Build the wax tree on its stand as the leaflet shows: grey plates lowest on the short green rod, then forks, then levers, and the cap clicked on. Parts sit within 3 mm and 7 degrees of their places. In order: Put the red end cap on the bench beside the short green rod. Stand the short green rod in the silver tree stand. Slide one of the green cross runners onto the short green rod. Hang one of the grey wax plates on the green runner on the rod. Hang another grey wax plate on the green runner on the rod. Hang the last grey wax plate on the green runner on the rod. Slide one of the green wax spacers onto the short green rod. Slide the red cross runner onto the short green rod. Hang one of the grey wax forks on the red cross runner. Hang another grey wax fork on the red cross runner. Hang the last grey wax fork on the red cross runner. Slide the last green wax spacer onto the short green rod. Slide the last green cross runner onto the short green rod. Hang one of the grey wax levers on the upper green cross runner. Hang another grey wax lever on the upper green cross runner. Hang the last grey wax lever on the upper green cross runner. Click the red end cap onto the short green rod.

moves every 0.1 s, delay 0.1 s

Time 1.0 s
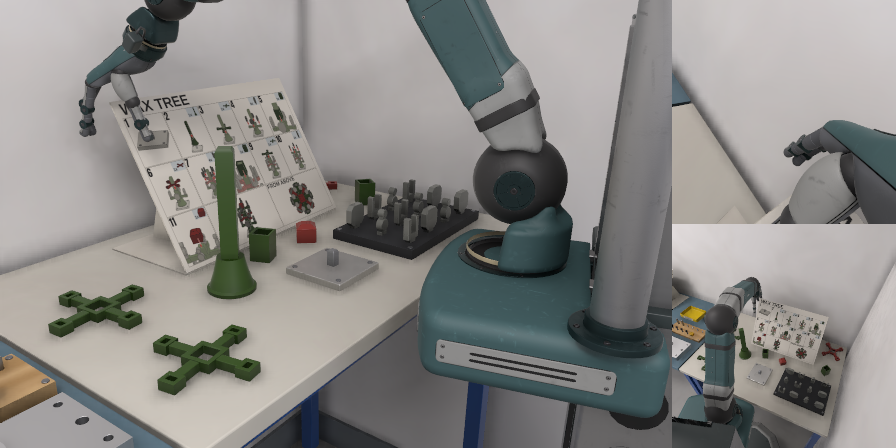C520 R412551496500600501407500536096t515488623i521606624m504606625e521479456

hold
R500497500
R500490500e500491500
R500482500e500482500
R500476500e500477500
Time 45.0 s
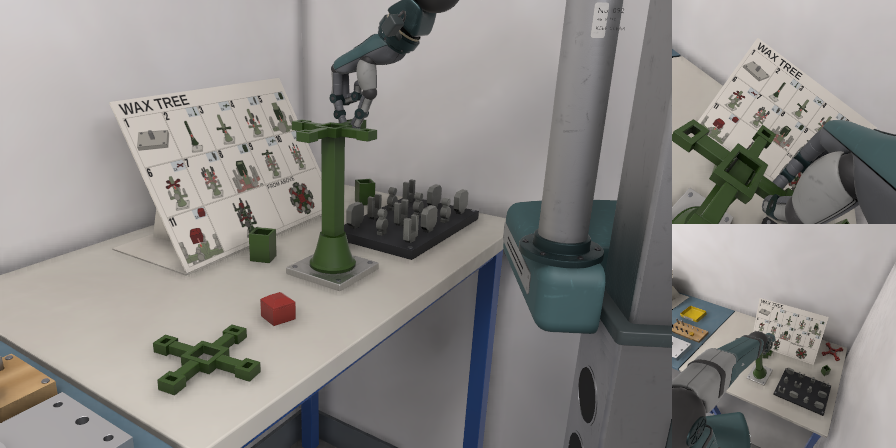C520 R505546494490599493423496564002t515535624i516558625m507544563e602455441

hold
R500501499
hold
hold
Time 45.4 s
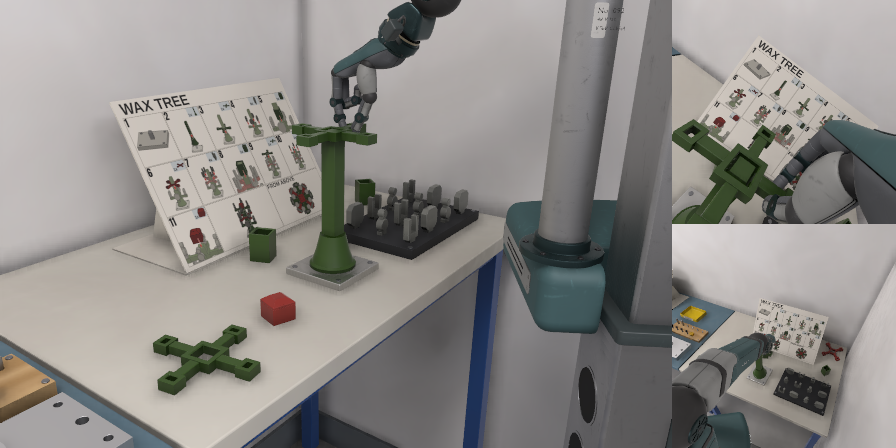C520 R505547494490599493423496564002t515535624i516558625m507544563e602455441

R500505500t502512496i502487495m500501500
R500511500t502509497i502490496
R500517500501499500500t501508498i501491497
R500520500t501507499i501493498
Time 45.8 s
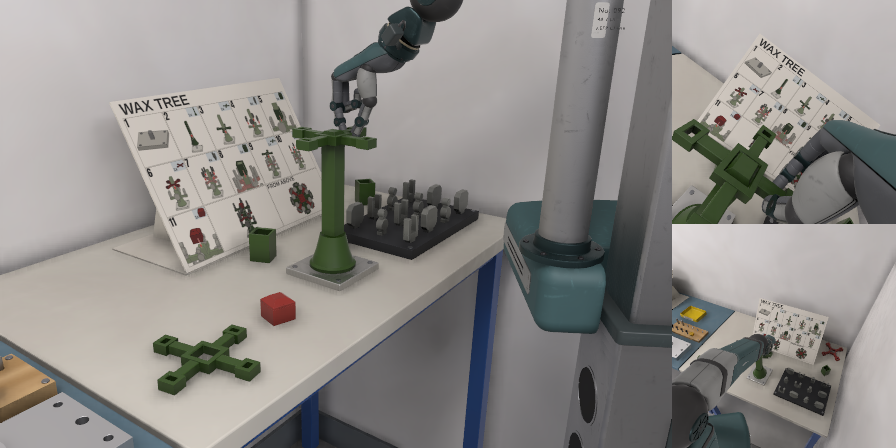C520 R505550494490599493423496564003t516534624i516558625m507545563e600456442

R500521499t501506498i501494498
R500522499t501506498i501494498
R500522500t501505498i501495498m500499501
R500522500t501505499
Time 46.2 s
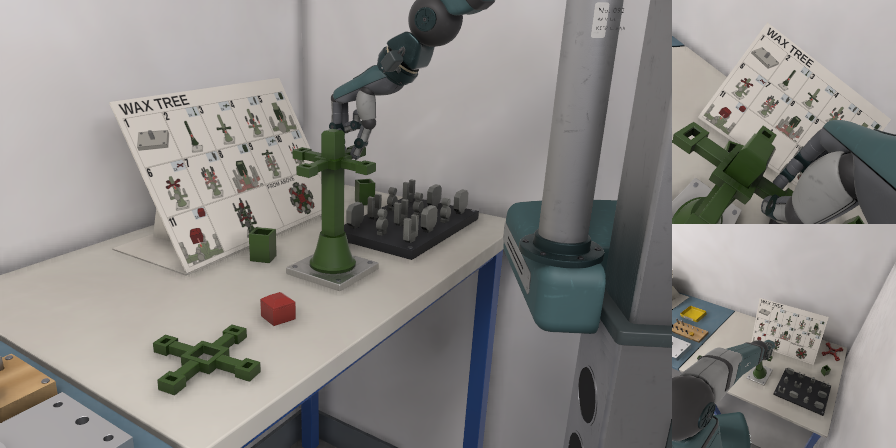C520 R505559494490599494422496563003t516534624i516558625m507545563e596456445

R500522500i501495499m500499502
R500522499t501505499
R500522500
R500522500m500500501
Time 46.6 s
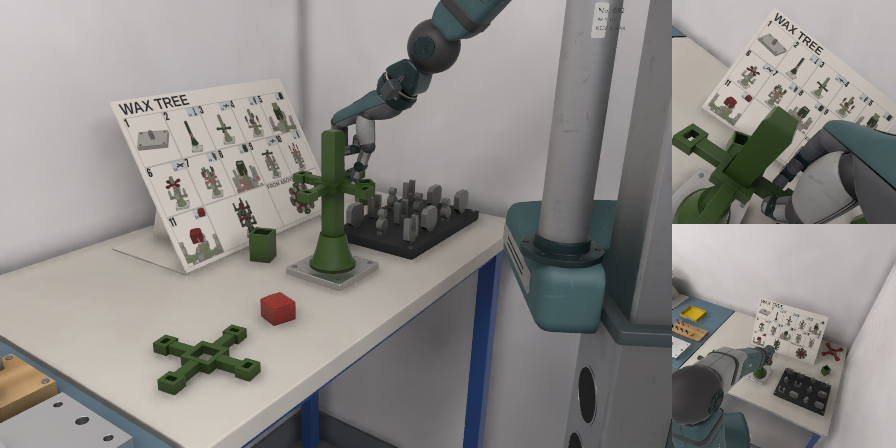C520 R505567494490599494422496563003t516534624i516559625m507544564e591457448

R500522500
R500522500i500495498
R500521500
R500521500
